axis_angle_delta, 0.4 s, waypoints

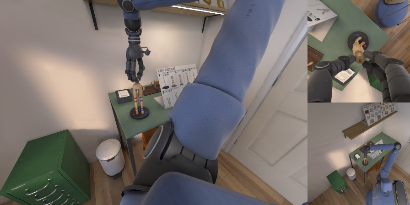R 356 -618 258, 1 2 -100, 15 99 3, 18, tips 0 -20 175, 15 21 178, -15 20 178. Base. Head -72 32. Camera 79 -92 459, 27 -80 -53, -95 -31 0

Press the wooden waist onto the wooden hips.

position: 0.1 -0.2 0.6; rotation: -0.85 0.40 -0.35 0.1; gripper: 3.9; thumb: 0.0 -1.0 0.1; index: 0.0 1.1 0.0; middle: 0.0 1.1 0.0
base: 0.0 0.0 0.0
